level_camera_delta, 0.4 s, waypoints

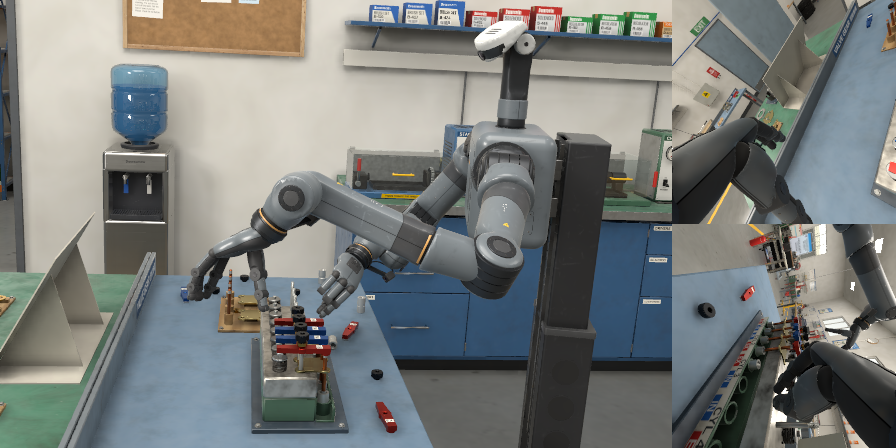R 2 592 1681, -65 74 -15, 1 -19 -98, 0, tips 17 38 123, 24 54 125, 6 44 75, -13 40 67. L -155 451 1315, -7 99 -15, 92 1 -38, 96, tips 17 13 122, 29 -106 123, 6 -107 125, -18 -107 121. Base. Camera 719, 1 23 97, 100 -5 0

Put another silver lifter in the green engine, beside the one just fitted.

R508498504499500500511t500487500i502514500m500500500r500500500 L502499502 B500500500
